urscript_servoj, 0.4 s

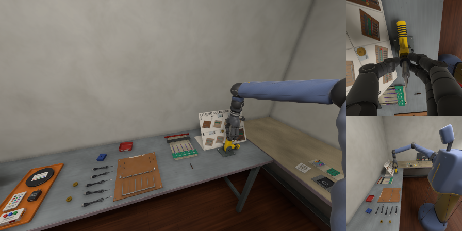R joints 118 60 -131 84 -76 15 -59, 770 -645 951, -1 0 -100, -98 17 1, 17, tips 0 -21 176, 15 18 177, -15 19 179. Torso joints 677. Base. Head -16 27. Camera 144 -34 1523, 86 -24 -46, -27 -96 0
servoj([2.0635, 1.0403, -2.2889, 1.4649, -1.3210, 0.2699, -1.0267])
rq_move(227)
set_thumb([0.000, -0.021, 0.176])
set_index([0.015, 0.018, 0.177])
set_middle([-0.015, 0.019, 0.179])
set_torso([0.677])
set_base([0.000, 0.000, 0.0000])
set_head([-0.2766, 0.4688])

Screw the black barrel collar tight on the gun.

servoj([2.0123, 1.0660, -2.1949, 1.4593, -1.3667, 0.2299, -0.2382])
rq_move(251)
set_thumb([0.000, -0.009, 0.171])
set_index([0.015, 0.010, 0.175])
set_middle([-0.015, 0.007, 0.174])
set_base([0.000, 0.000, 0.0002])
